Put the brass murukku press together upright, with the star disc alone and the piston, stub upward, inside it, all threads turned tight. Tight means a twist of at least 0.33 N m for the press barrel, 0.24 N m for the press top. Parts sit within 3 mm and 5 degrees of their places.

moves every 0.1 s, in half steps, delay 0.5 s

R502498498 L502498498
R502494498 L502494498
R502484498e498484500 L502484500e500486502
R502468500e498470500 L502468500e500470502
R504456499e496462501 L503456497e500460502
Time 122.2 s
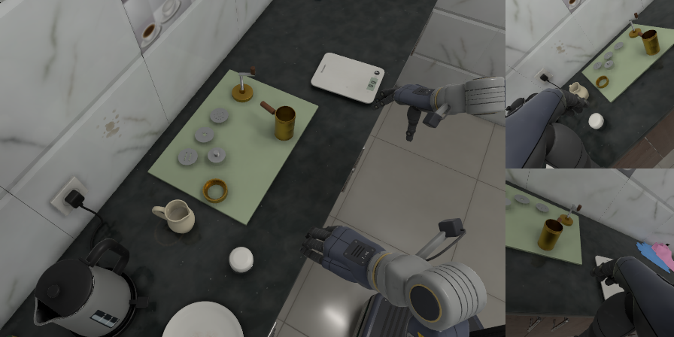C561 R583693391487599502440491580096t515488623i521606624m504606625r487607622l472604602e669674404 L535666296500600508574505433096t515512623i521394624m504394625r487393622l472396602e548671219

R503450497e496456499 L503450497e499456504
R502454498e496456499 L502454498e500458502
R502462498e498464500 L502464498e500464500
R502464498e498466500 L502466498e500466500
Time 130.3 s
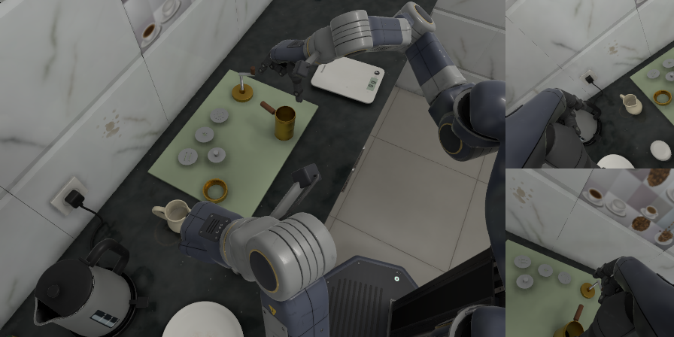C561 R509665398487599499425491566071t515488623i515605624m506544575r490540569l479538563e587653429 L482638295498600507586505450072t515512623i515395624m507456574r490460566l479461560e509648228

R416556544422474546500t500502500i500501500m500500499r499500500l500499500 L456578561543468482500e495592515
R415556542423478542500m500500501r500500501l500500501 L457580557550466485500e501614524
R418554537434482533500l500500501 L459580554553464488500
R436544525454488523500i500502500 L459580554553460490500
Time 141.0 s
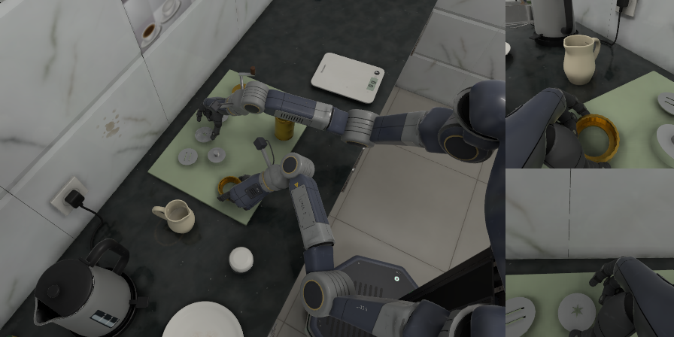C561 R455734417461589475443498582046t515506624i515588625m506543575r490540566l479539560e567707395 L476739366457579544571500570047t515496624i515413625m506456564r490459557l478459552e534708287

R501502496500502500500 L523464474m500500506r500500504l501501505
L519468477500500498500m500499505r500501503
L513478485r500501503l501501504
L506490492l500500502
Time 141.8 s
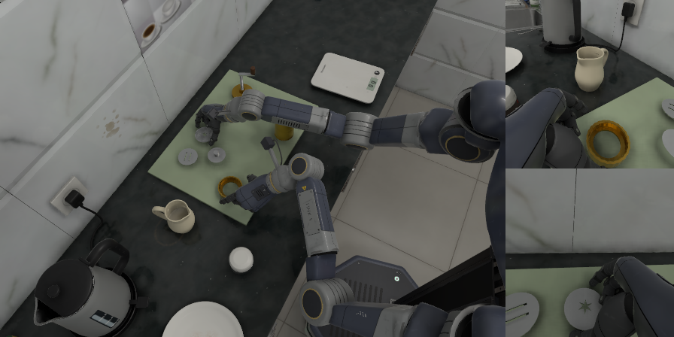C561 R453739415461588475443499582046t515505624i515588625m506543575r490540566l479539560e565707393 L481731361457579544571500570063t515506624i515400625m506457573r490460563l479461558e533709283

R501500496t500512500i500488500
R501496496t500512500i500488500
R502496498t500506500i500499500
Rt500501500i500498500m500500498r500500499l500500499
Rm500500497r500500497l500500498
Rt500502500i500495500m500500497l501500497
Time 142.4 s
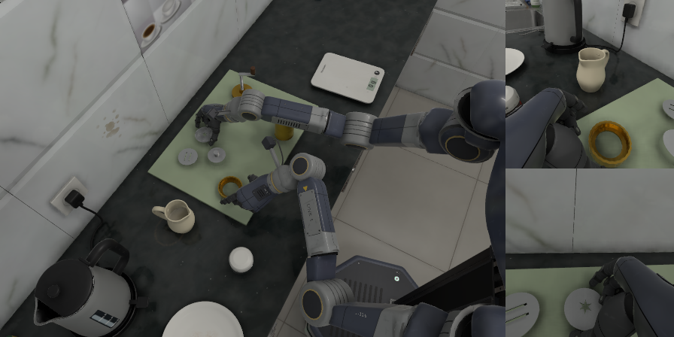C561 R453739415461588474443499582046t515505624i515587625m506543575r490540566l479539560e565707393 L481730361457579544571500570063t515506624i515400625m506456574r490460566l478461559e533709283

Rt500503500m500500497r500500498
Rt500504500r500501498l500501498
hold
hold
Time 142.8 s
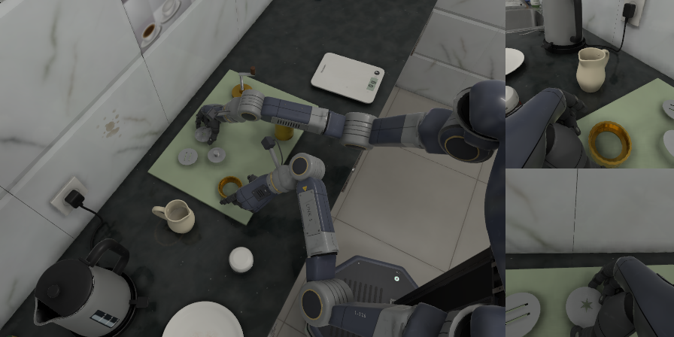C561 R453739415461589475443499582038t515510624i515583626m506543574r490540566l479539560e565707393 L481730361457579544571500570063t515506624i515400625m506456574r490460566l478461559e533709283

R505480493 L498492480500502502500t500492500i500510500
R509460484 L494484456500504502500t500488500i500513500
R521442456 L486476421502512502500t500489500i500512500
R534434425 L480468394504518501500t500490500i500512500e511540395
R545446400 L479464378505524503500t499489500i500511500e527542383
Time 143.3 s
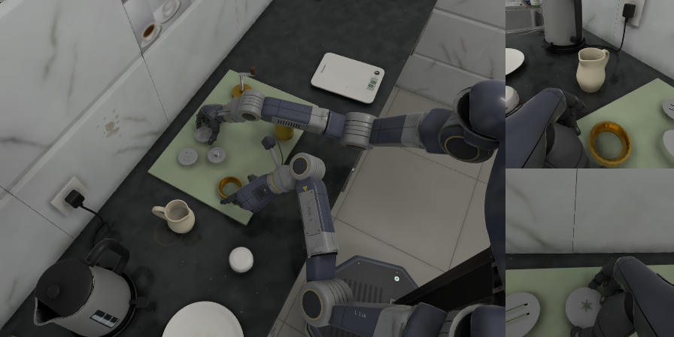C561 R453739415461588475443498582038t515510624i515581626m506544570r490541562l479540556e566708393 L481730361457579544571500570063t515506624i515400625m506456574r490460566l478461559e533709283

R553464388500498500500 L478464376505530503500t500490500i500505500e548542387
R556482383 L476464376505532503500t500501500i500501500e563536400
R556496385 L474464377505532505500t501498499i501506499m500500499r500500499e569528417
R551520392 L476464376507532505500t500499500i500502500m499500500r500500501e563520433
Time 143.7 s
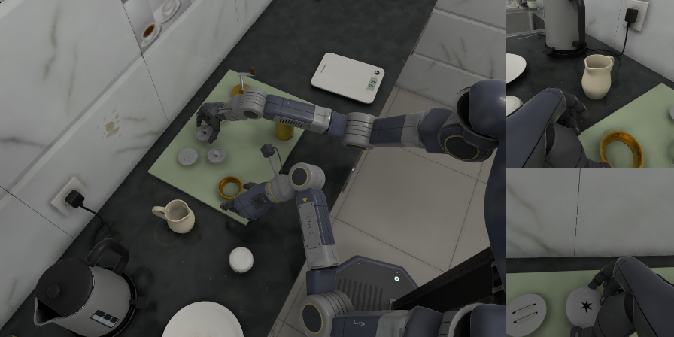C561 R455731411461588475443498582038t515510624i515581626m506544570r490541562l478540556e567708392 L479727352458578546575500567045t515495625i515413625m506456574r490460566l478461559e534713273

R544538406 L476462376507530503500t500496500r500500501e545508445
R529542438 L475462379505526503500t500496500i500503500m500500501r499500500e526498451
R514538472 L479466388503522503500t500491499i501509499m501500498r500500497l501500498e510490455
R505524493 L485476415502514502500t500499500i500499500m501500500r500501500l501500500
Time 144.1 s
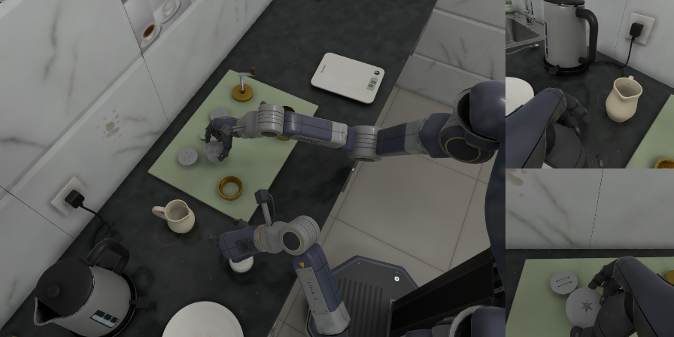C561 R466723388460588475443498582038t515510624i515581626m506544570r490541562l478540556e571715386 L474719325469576557587499549031t515485625i515422625m506456574r490460566l478461559e544722249

R502508500 L492484448502508500500m500500501r500500501l500500501
L497492478
L501498494
hold
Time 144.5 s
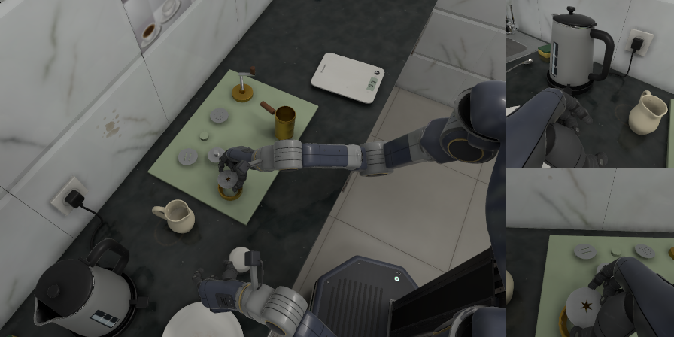C561 R475729368460588475443498582038t515510624i515581626m506544570r490541562l478540556e578722379 L469711298481572567596500528027t515483624i515425625m506456574r490460566l478461559e555725236

hold
hold
hold
R502498502 L505500503
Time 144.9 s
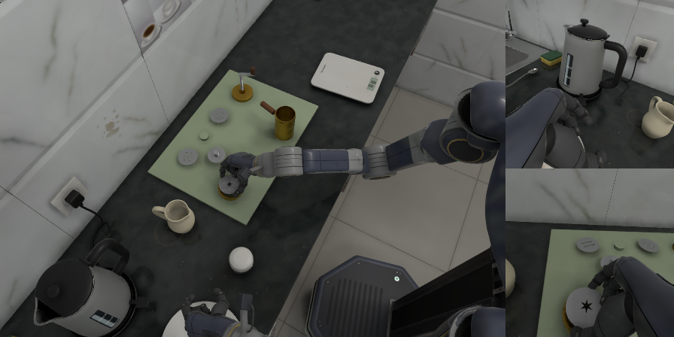C561 R475733367461588475443498582038t515510624i515581626m506544570r490541562l478540556e579723378 L466707285485570569598500521025t515481624i515425625m506457574r490460566l479461560e555723231

R503498503
hold
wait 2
R504502499
R504506499
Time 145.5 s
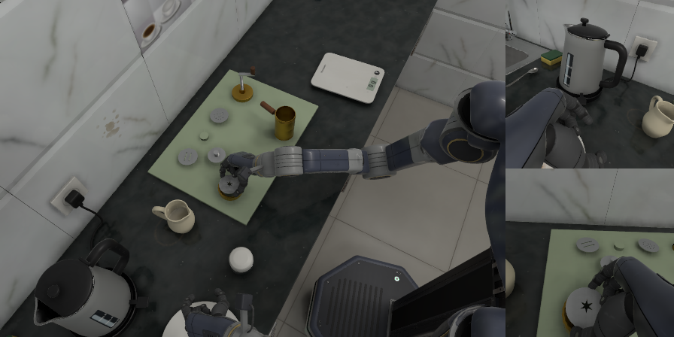C561 R475732368461588475443498582038t515510624i515581626m506544570r490541562l478540556e579723378 L467708285485571569598500521026t515481624i515425625m506456574r490460566l478461560e555723231

R502506500 L502498502
R502506500
hold
hold
hold
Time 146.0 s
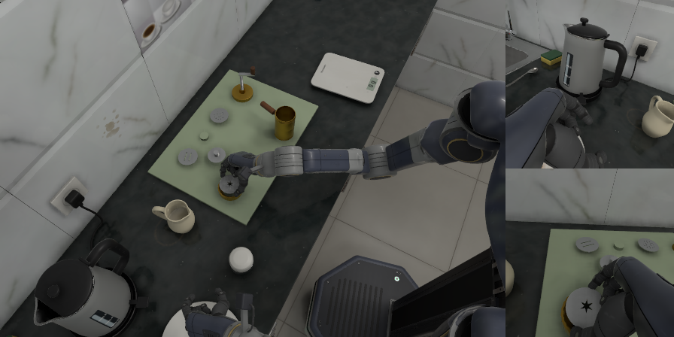C561 R475733368461588475443498582038t515510624i515581626m506544570r490541562l478540556e580723378 L467708286485571569598500521026t515481624i515425625m506456574r490460566l478461560e555723231

Rt500502500i501498500
R502500500500502500500t500501500i500499500
Rt500498500i500502500
R504496501500500500500t500497500i500503500
R510484506t500496500i500504500
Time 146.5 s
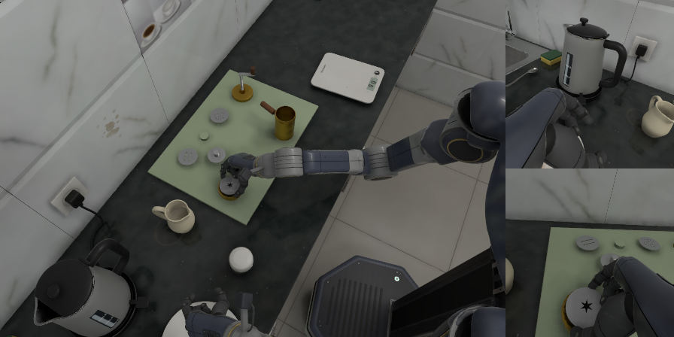C561 R475734368461588475443498582038t515510624i515581626m506544570r490541562l478540556e580723377 L467708286485571569598500521026t515481624i515425625m506456574r490460566l478461560e555723231

R514470509t500495500i500507500m500500502r500500502l500500501
R514464509m500500503l500500502e495494513
R514468509m500500503
R510480506m500500502r500500502l500500502
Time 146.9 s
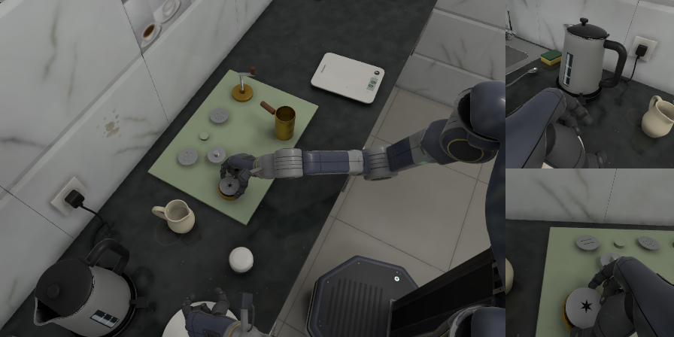C561 R475734367461588475443498582040t515508624i515583626m506544570r490541562l478540556e580723377 L467708286485571569598500521026t515481624i515425625m506456574r490460566l478461560e555723231

hold
Rm500500501
Rr500499501l501499501
R502500502t500504500i500498500
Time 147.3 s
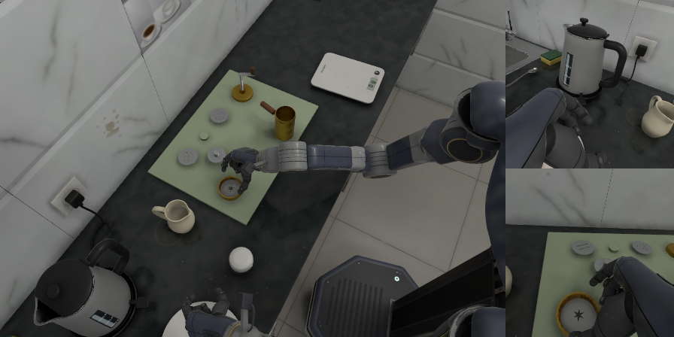C561 R478728369460588475443498582048t515504624i515590626m506543572r490541564l478540557e580723379 L467708286485571569598500521026t515481624i515425625m506456574r490460566l478461560e555723231

R497498515498500502500t500512500i500490500
R491498531495504505500i500490500
R482498555489510515500t500510500i500490500
R475498579485516524500t500501500i500497500
R473500588481520527500t500502500i500497500m500500499r499501499l500500499
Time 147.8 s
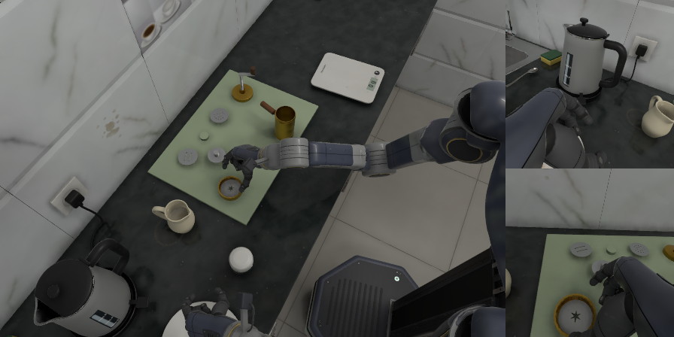C561 R478727370461588475443498582049t515503624i515590626m506543574r491540566l479539559e580722379 L467708286485571569598500521026t515481624i515425625m506456574r490460566l478461560e555723231

R474498584483518526500i500496500m500500501r499500500l500501500
R480498564490512521500t500504500i500495500l500500501
R488500540496508511500t500505500m500500501r500500501l500500501
R496500517499504504500t500502500i500497500
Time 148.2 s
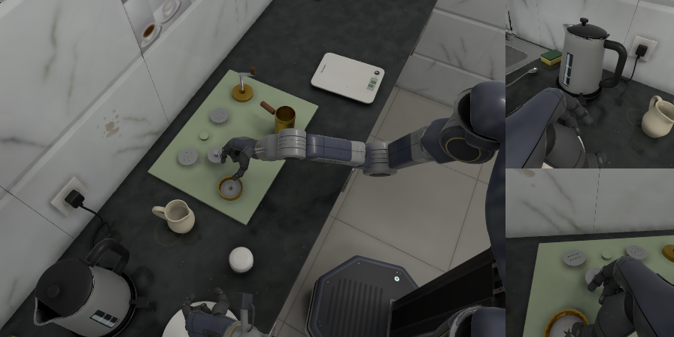C561 R475726379453583472448499585030t515516625i515578626m506543574r491540566l479539560e581723380 L467708286485571569598500521026t515481624i515425625m506456574r490460566l478461560e555723231

Rt500503499i500495499m500500498r500500498l500500498
Rt500502500i500499500m500500499r501500500l500500499
Rt500501500i500501500r500500501
R502498500m500500501r500500501
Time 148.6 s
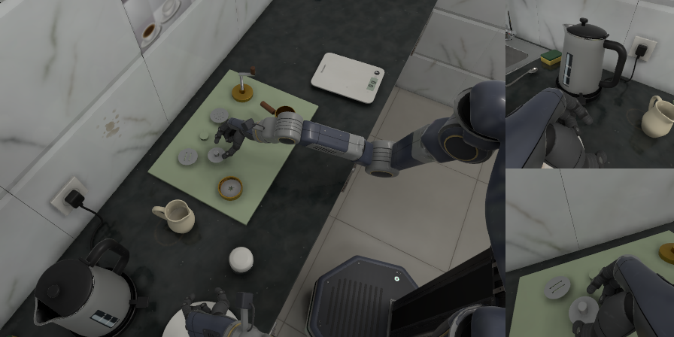C561 R468726395437572470458500591026t515518625i515574626m506543575r490540566l479539560e584724380 L467708286485571569598500521026t515481624i515425625m506456574r490460566l478461560e555723231

hold
R498506498t500502500i500497500
R490520494t501507499i501492499m500500499r500500499e499498504
R488528492t500502500i500497500m500501500r500501500
R488528494t500508498i500493498m500500499r500500499l501500499
R490520494t499500500i499501500m500500501r500500501l501500501
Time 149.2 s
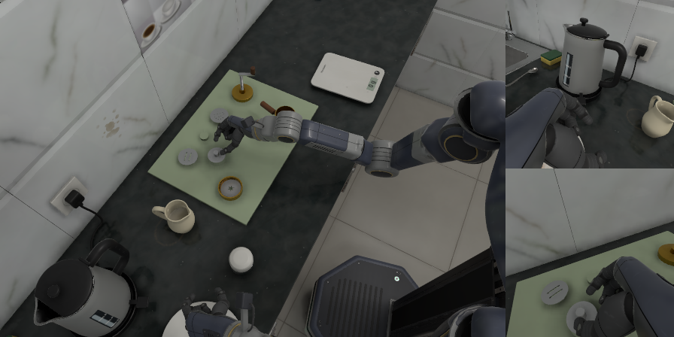C561 R468726396436571471459500591022t515521624i515572626m506543574r490540566l478539559e584724381 L467708286485571569598500521026t515481624i515425625m506456574r490460566l478461560e555723231

R498508498
Rt500497501l500500501
hold
R502498500r500500499
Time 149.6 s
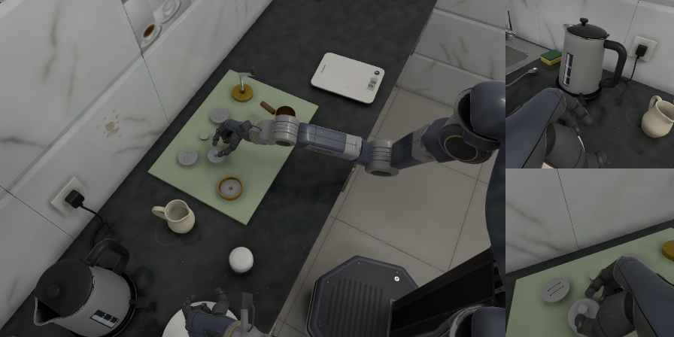C561 R466730395436571471459500591015t516525624i516567625m506543574r490540566l478539559e584723381 L467708286485571569598500521026t515481624i515425625m506456574r490460566l478461560e555723231

Rt500505500i500496500
L502500500
Ri500495500
Rt500504500i500495500
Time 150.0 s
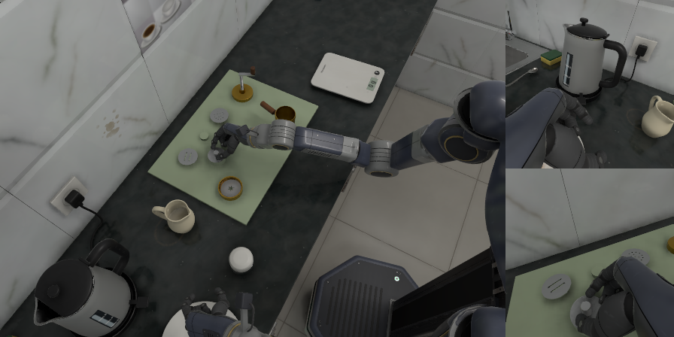C561 R465733395436571471458500591015t515526624i515568625m507543574r490540567l479539560e583723380 L467708286485571569598500521026t515481624i515425625m506456574r490460566l478461560e555723231

Ri501495500
Rt500498500i501495500
Rt500502499i500498499
Rt501509498i501492497m500500498r500500498l500500498
Rt501516496i502487495m500500497r500500497
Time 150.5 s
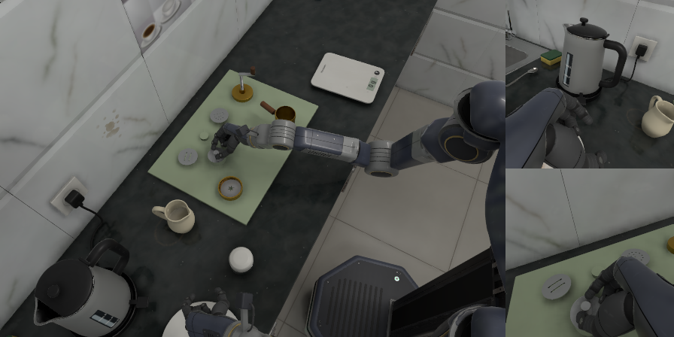C561 R464733395436571471459500591009t515530624i515564625m507543574r490540566l479539560e583723380 L467708286485571569598500521026t515481624i515425625m506456574r490460566l478461560e555723231

Rt501516495i502485494m500500497r500500497l501500497
Ri503484494m500500497r500500497
Rt502515495m500500497r500500497l501501497
Rm500500497r500500497
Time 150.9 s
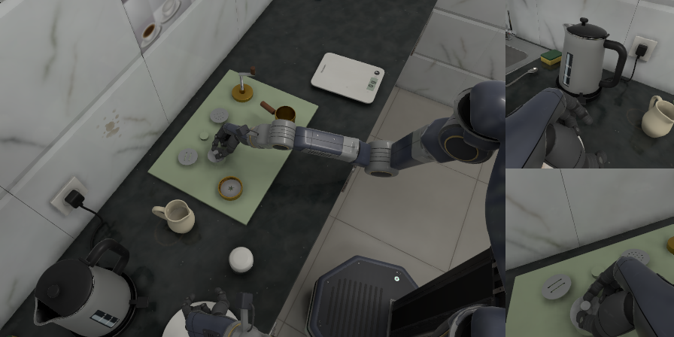C561 R464733395436571471459500591006t515531624i516559625m507543574r490540566l479539560e583723380 L467708286485571569598500521026t515481624i515425625m506456574r490460566l478461560e555723231

Rm500500497r500500497l500500498
Rm500500497r500501497l500500498
hold
Rm500500497r500501498l500501498
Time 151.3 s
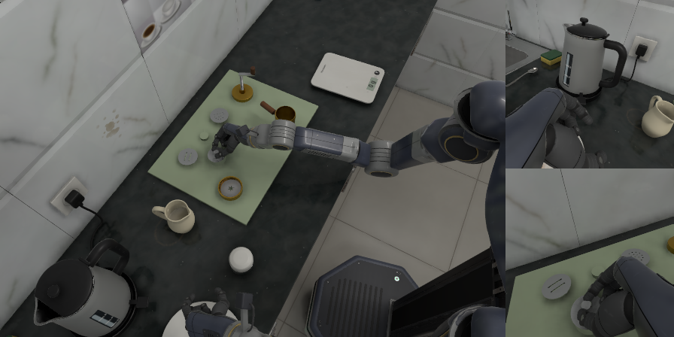C561 R464733395436571471459500591003t515533624i516558625m507544570r490540562l479539556e583723380 L467708286485571569598500521026t515481624i515425625m506456574r490460566l478461560e555723231

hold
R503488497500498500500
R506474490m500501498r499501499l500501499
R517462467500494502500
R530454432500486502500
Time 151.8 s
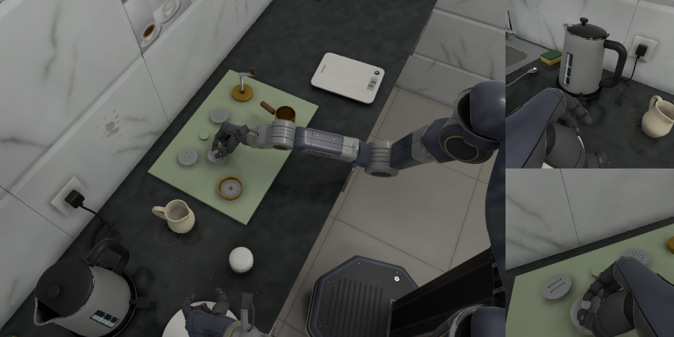C561 R464733395436571471459500591003t515533624i517558625m507544566r490541558l479540553e583723380 L467708286485571569598500521026t515481624i515425625m506456574r490460566l478461560e555723231

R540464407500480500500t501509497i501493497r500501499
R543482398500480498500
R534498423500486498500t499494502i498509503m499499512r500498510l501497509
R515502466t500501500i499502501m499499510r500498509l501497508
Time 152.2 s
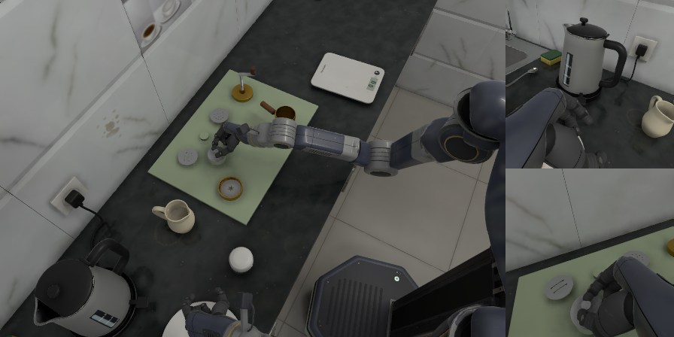C561 R465729393436571470457500590000t516536623i517555624m507545563r490542556l478541551e583723381 L467708286485571569598500521026t515481624i515425625m506456574r490460566l478461560e555723231

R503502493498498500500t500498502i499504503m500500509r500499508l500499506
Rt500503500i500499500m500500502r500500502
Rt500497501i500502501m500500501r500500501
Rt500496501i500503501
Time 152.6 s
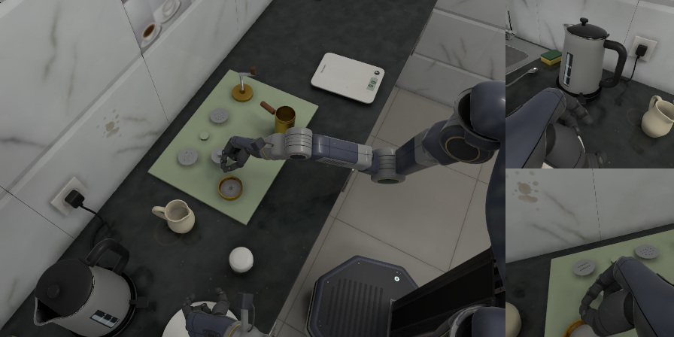C561 R474723373440571462446500584000t516540622i518551622m507545563r490542556l478541551e587726376 L467708286485571569598500521026t515481624i515425625m506456574r490460566l478461560e555723231

Rt500488501i499512501
Rt500484501i499516500
Rt500488500
R502498500
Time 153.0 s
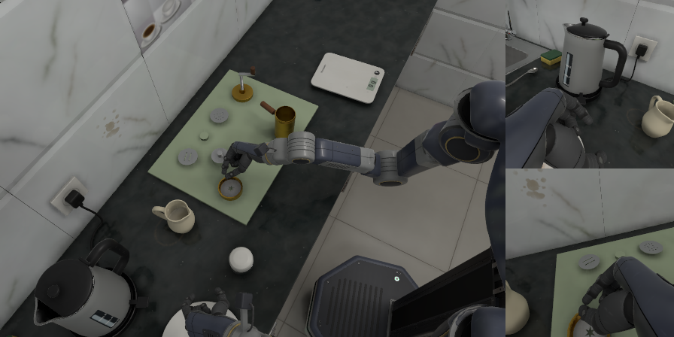C561 R474724371441570461445500583000t515539623i516554625m506544574r490540566l478539559e588727375 L467708286485571569598500521026t515481624i515425625m506456574r490460566l478461560e555723231

R501494504
R500488510
R499492533500506500500
R495502561500512500500
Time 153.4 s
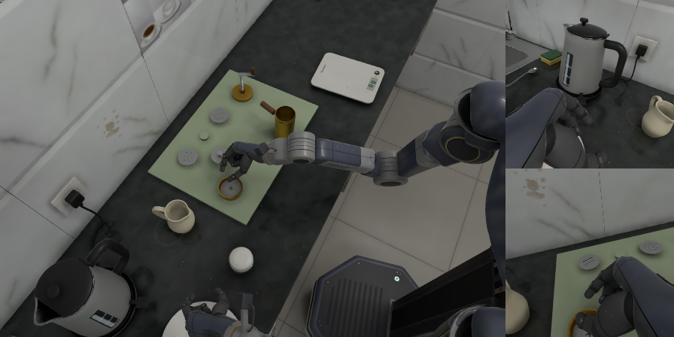C561 R474724371441570461445500583016t515525625i516568626m506544574r490540566l478539559e588727375 L467708286485571569598500521026t515481624i515425625m506456574r490460566l478461560e555723231

R489510580500516500500
R488516591502518500500
R492514576502516502500
R497508550500510502500
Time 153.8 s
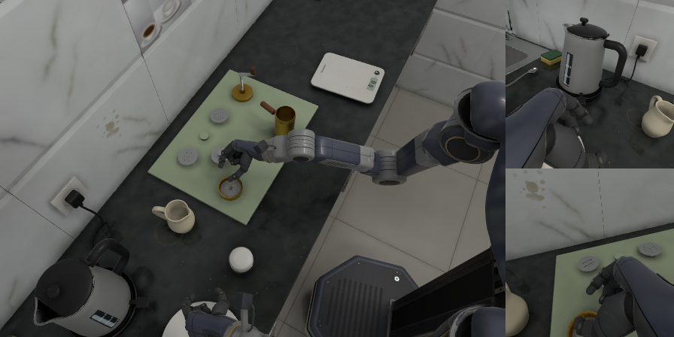C561 R474722373441570461445500584021t515522624i515572626m506544574r490540566l478539559e588726375 L467708286485571569598500521026t515481624i515425625m506456574r490460566l478461560e555723231

R499504525
hold
hold
R502498500
